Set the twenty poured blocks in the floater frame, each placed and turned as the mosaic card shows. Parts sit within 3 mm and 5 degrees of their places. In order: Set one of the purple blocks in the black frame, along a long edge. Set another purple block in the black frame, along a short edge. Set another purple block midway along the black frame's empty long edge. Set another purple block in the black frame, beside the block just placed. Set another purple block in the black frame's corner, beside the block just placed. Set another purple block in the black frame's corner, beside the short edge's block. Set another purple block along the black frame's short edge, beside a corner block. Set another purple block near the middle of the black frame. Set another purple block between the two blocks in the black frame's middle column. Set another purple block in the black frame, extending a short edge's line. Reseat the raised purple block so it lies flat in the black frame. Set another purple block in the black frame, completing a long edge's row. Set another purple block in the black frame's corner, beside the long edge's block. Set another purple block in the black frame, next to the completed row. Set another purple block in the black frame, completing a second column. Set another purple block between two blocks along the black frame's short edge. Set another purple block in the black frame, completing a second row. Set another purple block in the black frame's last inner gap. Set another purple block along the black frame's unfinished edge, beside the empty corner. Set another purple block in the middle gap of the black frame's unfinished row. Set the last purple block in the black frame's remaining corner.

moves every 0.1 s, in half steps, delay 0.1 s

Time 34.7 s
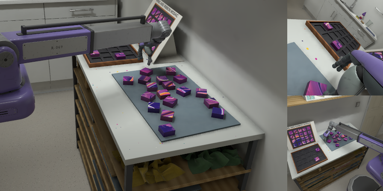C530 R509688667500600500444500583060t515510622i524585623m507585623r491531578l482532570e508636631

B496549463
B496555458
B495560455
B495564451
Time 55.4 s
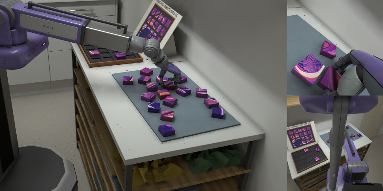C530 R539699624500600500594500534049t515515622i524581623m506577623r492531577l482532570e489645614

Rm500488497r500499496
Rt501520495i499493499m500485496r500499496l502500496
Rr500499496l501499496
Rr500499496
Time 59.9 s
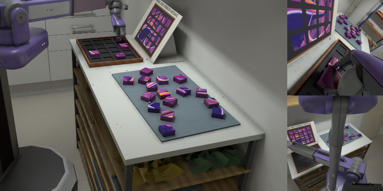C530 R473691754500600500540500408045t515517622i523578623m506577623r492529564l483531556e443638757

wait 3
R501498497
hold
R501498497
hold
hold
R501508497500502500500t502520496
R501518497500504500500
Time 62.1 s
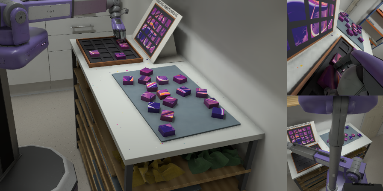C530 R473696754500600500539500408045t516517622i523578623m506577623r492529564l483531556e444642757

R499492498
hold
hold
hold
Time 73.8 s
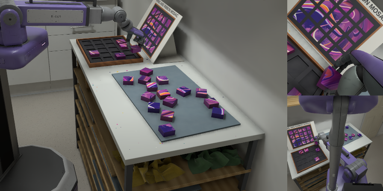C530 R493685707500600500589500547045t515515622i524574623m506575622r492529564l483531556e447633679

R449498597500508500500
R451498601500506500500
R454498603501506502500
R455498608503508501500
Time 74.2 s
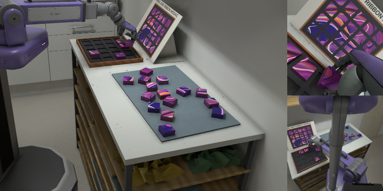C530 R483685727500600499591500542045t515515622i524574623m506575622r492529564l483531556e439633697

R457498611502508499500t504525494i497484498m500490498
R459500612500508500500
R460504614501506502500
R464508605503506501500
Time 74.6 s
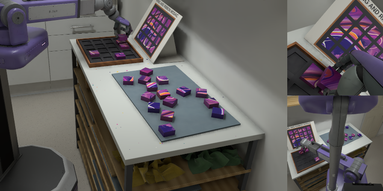C530 R474686750500600499593500536045t517515622i523574623m506575623r492529564l483531556e433633718

R467512594502506499500
R473514575
R478516556501502502500t501525494i499484497
R487514535501502502500
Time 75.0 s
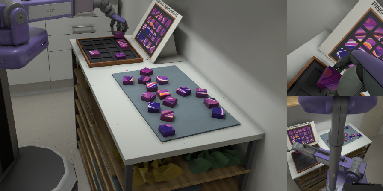C530 R468689767500600500594500533045t517515622i523574623m506575623r492529564l483531556e428636734

R494512517
R497506504
R499502498502500499500
hold
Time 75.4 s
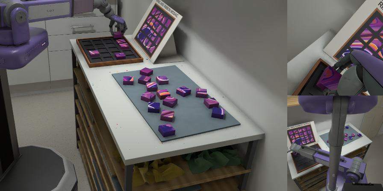C530 R467691769500600500595500533045t516515622i524574623m507575623r492529564l483531556e428638736

hold
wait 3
R502498499
R503498501
hold
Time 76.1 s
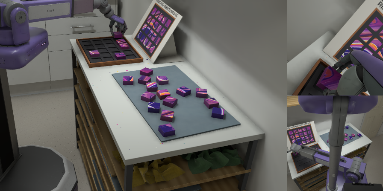C530 R468691769500600500595500533045t516515622i524574623m507575623r492529564l483531556e428638736

hold
Rt501525494m499491498
hold
R501504497
R503514496500498500500
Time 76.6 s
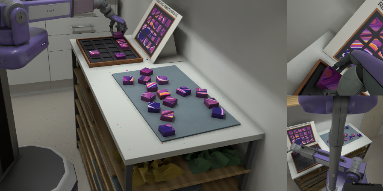C530 R468691770500600500595500533045t515515622i524574623m506575623r492529564l483531556e428638736

R503520496500496500500
R501522497
R499518498
R499514498
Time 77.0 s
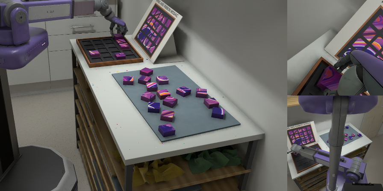C530 R468696769500600500594500534045t515515622i524574623m506575623r492529564l483531556e429642736

R499508498
hold
hold
hold
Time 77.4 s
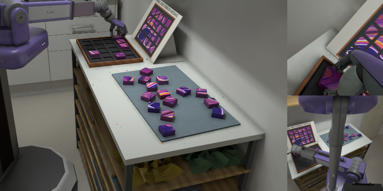C530 R468697770500600500594500534045t515515622i524574623m506575623r492529564l483531556e429643736

R501492497
R501484497
R499484498
hold
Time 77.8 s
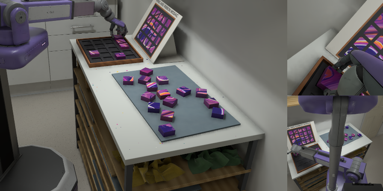C530 R468695769500600500594500534045t515515622i524574623m506575623r492529564l483531556e429641736

R499496498
hold
hold
R499502498500502500500
R499508498
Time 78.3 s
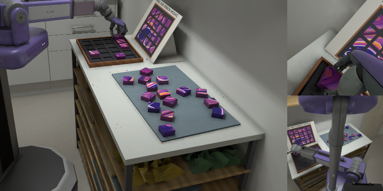C530 R468695769500600500594500534045t515515622i524574623m506575623r492529564l483531556e429641736

R500510500500502500500
R500510500
R499506498
hold
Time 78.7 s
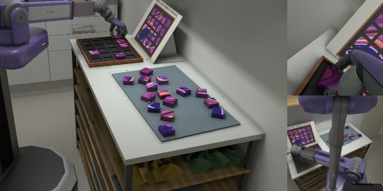C530 R468697770500600500594500533045t515515622i524574623m506575623r492529564l483531556e429643736

hold
hold
R499502498t501513498i499492499m500495499
R499504498t500499500i500499500m500499500r500500501
R501504497i500501500m500501500r500500501
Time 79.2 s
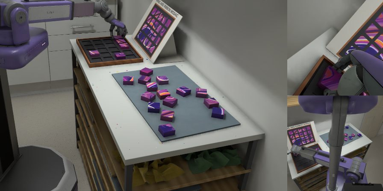C530 R468698770500600500594500533046t515514622i524575623m506576623r492529564l483531556e429644736

Rr500500499
Rt500499500i500501500m500501500r500500499
R499498498i500501500m500501500
R499492498t500495500i500505500m500505500r500500501l500500501
R499486498t500492500i500510500m500508500r500500505l500501505
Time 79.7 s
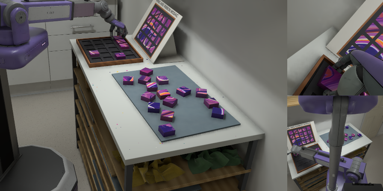C530 R468698769500600500594500533051t515512622i524578623m506578623r493529564l483531556e429644736

R499472498t500495500i500508500r499501510l500499507
R500462496t500500499l500501507
R507460480500498500500t500503500r499501506l499501507
R516468459500494500500t500503500r499502505l500502507
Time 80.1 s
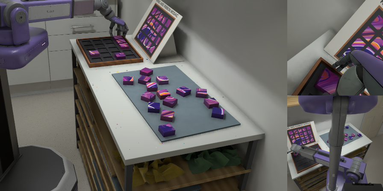C530 R469692768500600500594500534062t515508622i524585623m506585623r492530574l482531564e429638735

R528476427500488500500l500501506
R538480399500484500500r500501502
R547484378500482500500
R547492371500480500500
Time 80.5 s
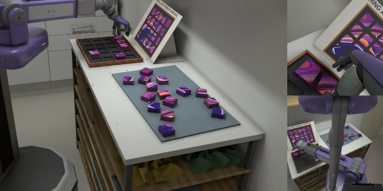C530 R476688750500600500590500543061t515510622i524585623m506585623r491531578l482532570e435635716

R550496367500480500500
R549498370500480500500
R551498369500480500500
R550498367499480498500
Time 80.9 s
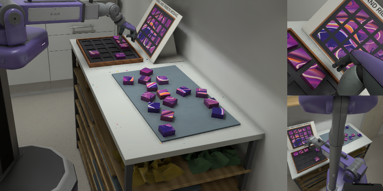C530 R486688724500600501583500556061t515510622i524585623m506585623r491531578l482532570e444635691

R551498366499480498500
R550498367497480499500
R550498367498480501500
R549500370498480501500
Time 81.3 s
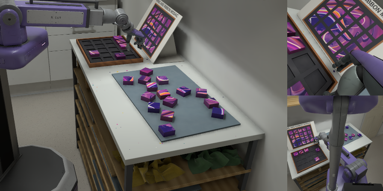C530 R497687697500600500574500567061t515510622i524585623m506585623r491531578l482532570e455635667

R548502373500480500500
R546504376499482498500
R542508385499484498500
R536512400498486501500
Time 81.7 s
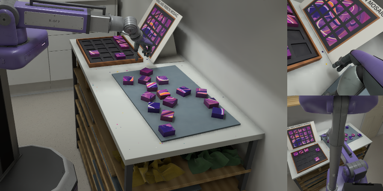C530 R507689672501600501565499576061t515510622i524585623m506585623r491531578l482532570e466636645

R528516423498488501500
R522518440498490501500
R513518461
R505514481499498498500
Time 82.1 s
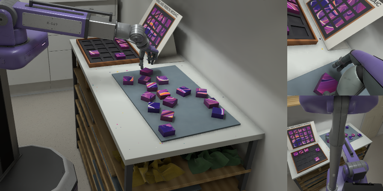C530 R512692660500600501559500580061t515510622i524585623m506585623r491531578l482532570e473639634

R500508491
hold
R499498498
hold
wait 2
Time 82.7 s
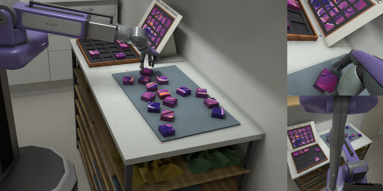C530 R512694659501600500559500580061t515510622i524585623m506585623r491531578l482532570e473640633

hold
R497498499
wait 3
R497518499t500503500m500496500
R496536500500498500500t500505500i500498500m500495500
R497530499m500495500
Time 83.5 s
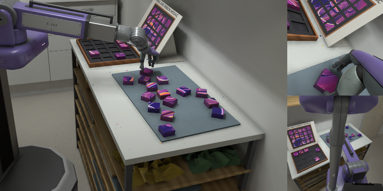C530 R512696659501600500559500581058t515511622i524585623m506583623r491531578l482532570e473643633

Rm500495500
R498498497t500502500i500499500m500495500
Ri500499500m500494500
Rm500499500
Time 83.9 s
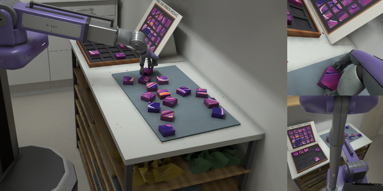C530 R512699659501600500559500581051t515514622i524583623m506578623r491531578l482532570e473644633

Rt500498500i500499500
hold
Ri500499500
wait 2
Ri500499500
Rt500507499i500501500m500496499
Rt501516497i499497500m500492498r500499496l501500498
Rt502524495i499492500m500488497l501499496
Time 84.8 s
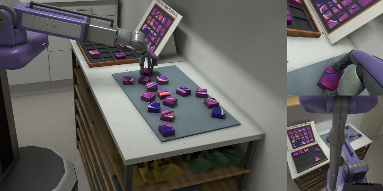C530 R512699659501600500559500581049t515516622i524582623m506577623r491531578l482532569e473644633

Rm500487496r500499496
Ri500493500m500484496r500499496l501499496
Rt500520495r500499496l501500496
Rr500499496l501500496
Rr500499496l501500496
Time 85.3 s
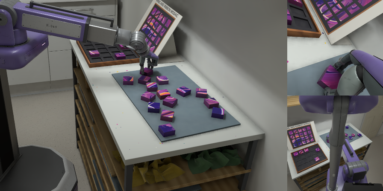C530 R512699659501600500559500581045t516518622i524578624m506577623r492530572l483531563e473644633

Rr500499496l501500496
hold
Rr500499496l500500497
hold
Rr500500496
hold
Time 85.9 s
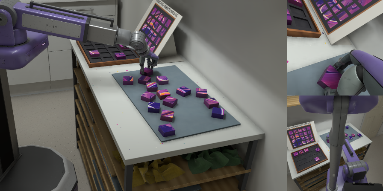C530 R512699659501600500559500581045t516518622i524579624m506577623r492528566l483531557e473644633

hold
Rt499520495r500500497
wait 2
R497490499
R498476501
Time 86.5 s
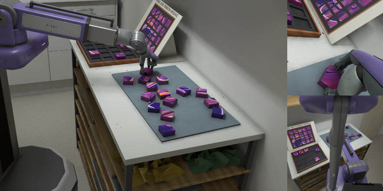C530 R512699659501600500559500581045t515518622i524578624m506577623r492528564l483531556e473644633

R500456500500502500500
R499440498
R496450497
hold
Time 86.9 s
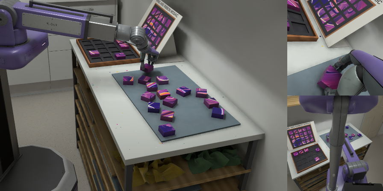C530 R512690659501600500559500580045t515518622i524578624m506577623r492528564l483531556e473636634

R499494498
hold
hold
R492492514500490500500
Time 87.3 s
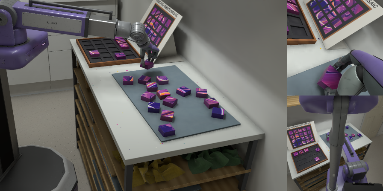C530 R512689659500600500559500580045t515518622i524578624m506577623r492528564l483531556e473636634

R484486532500480500500
R471484559500464500500
R461486581500450500500
R454490599500440500500
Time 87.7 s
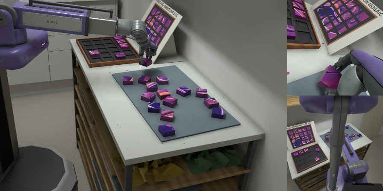C530 R508686668501600500544500590045t515518622i524578624m506577623r492528564l483531556e474634641

R454494606501436502500
R454498606501434502500
R454502603503436501500
R456506593503442501500t501520495r500501498
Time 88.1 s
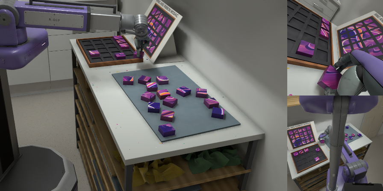C530 R499686689501600499501501600045t515518622i524578624m506577623r492528564l483531556e477633658

R462510580501450502500
R471514564501460502500
R477516549501470502500
R484516529500482500500
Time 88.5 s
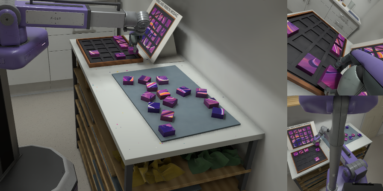C530 R492689704500600500469500595045t515518622i524578624m506577623r492529564l483531556e480636672

R492512514500490500500
R496506505
hold
hold
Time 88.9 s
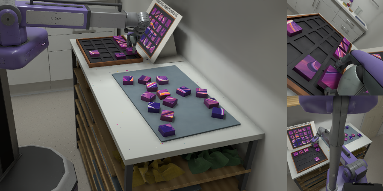C530 R490691708500600500462500593045t515518622i524578624m506577623r492529564l483531556e480638675

R499498498
hold
R499504498
R499514498
R498520501
R498520501
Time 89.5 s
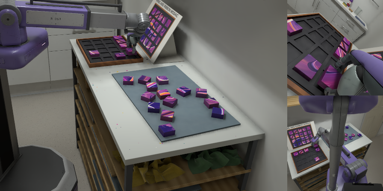C530 R490693708500600500462500593045t515518622i524578624m506577623r492529564l483531556e480640675

R497518499
R498514497
R499508498
R499502498
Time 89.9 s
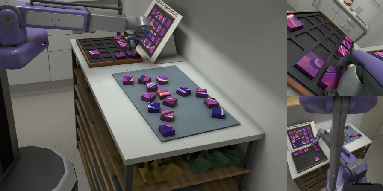C530 R490697708500600500462500593045t515518622i524578624m506577623r492529564l483531556e481643675

hold
hold
R499502498t501510498i500497500m500492498r500500499
R499504498t499500500i500501500m500501500r500500501l500500501
Rt500499500r499500500l499500500
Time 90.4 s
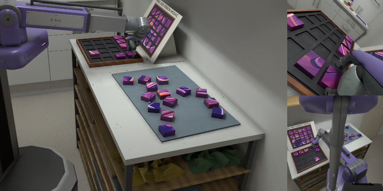C530 R490698708500600500462500593046t515517622i524579624m506577623r493529564l483531556e481644675

Ri500501500m500501500r500500499l500500499
Rt500499500i500501500m500501500r500500499l501500500
R497498499i500502500m500501500l501500500
R497492499t500496500i500504500m500504500
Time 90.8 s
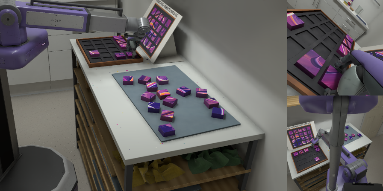C530 R490698708500600500462500593050t515515622i524580624m506579623r492529564l483531556e481644675

R497486499i500503500
R499472498r500500502l500500502
R500462496t500497500i500502500m500504500r500500503l500499505
R503462480500508500500t500498500i500503500m500503500r499501509l500501507
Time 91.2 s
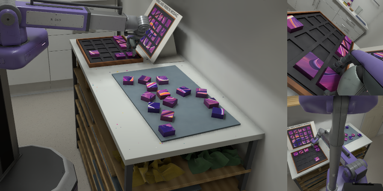C530 R490693708500600500462500593057t515511622i524584624m506583623r493529566l483530558e480640675

R509470458500516500500l500501510
R519476428502530499500r499501505
R527480400502542499500r500501503l500501505
R531486380500550500500i500499500r500501503l500501504
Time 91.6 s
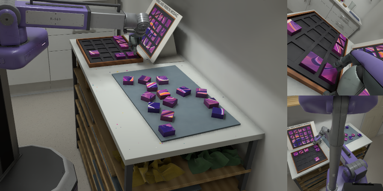C530 R494688695500600500481500598061t515510622i524586623m506585623r492530574l482531566e478636662

R533492370500552500500r500501503l500501502
R535496369500554500500l500501502
R535498369498556501500l500501502
R535500369498554501500r500500501
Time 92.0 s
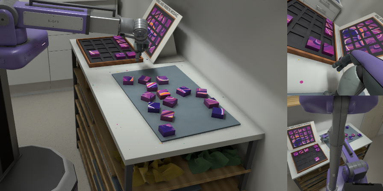C530 R502687669500600501519499598060t515510622i524585623m506585623r492531577l482532569e475635638

R534500367497554499500
R534500367499554498500l500500501
R535498366499556498500l500500501
R535498369497556499500
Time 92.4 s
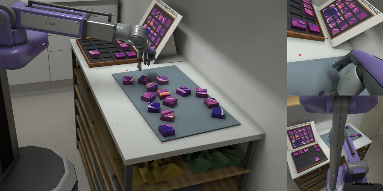C530 R509687642500600501554499584060t515510622i524585623m506585623r492531578l482532570e472635618

R535498369497554499500
R535500370497554499500
R536500368499556498500
R535500369499556498500
